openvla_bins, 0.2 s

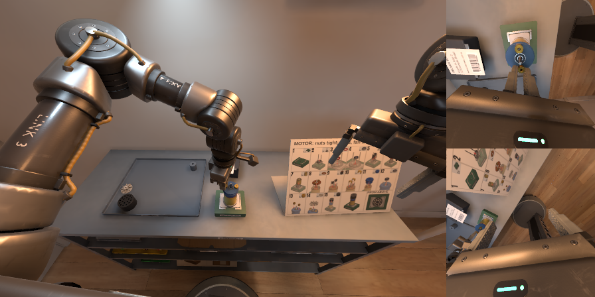R 299 51 312, 0 74 68, 70 48 -53, 110. L 2 126 521, 0 74 67, -34 63 -69, 13. Base. Camera 588, 0 -74 -67

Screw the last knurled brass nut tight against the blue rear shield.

128 128 128 128 128 128 255 129 127 129 127 191 186 1 128 128 128
